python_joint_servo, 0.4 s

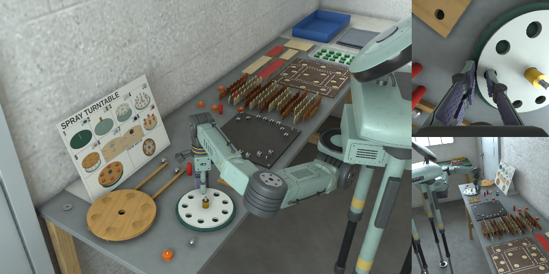R joints -61 106 83 115 -107 -94 105, 648 21 29, -3 7 -100, -33 94 7, 18. Torso joints 605. Base. Camera 394 1103 992, 18 -81 -56, -98 -21 -1
arm.servo_j([-1.058, 1.850, 1.447, 2.016, -1.864, -1.633, 1.831])
arm.gripper.move(0.018)
torso.move(0.605)
base.move(0.000, 0.000, 0.000)

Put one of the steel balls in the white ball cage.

arm.servo_j([-1.052, 1.873, 1.399, 1.993, -1.905, -1.671, 1.824])
